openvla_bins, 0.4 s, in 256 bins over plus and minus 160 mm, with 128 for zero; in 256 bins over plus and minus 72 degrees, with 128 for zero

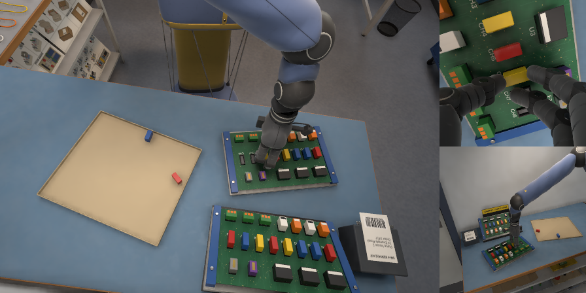R 133 18 676, -6 50 86, -24 83 -50, 14, tips 0 -19 175, 15 26 178, -15 7 173. Camera 657, 9 -43 -90

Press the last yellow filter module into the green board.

128 129 130 128 128 128 1 128 130 127 128 131 130 128 128 128
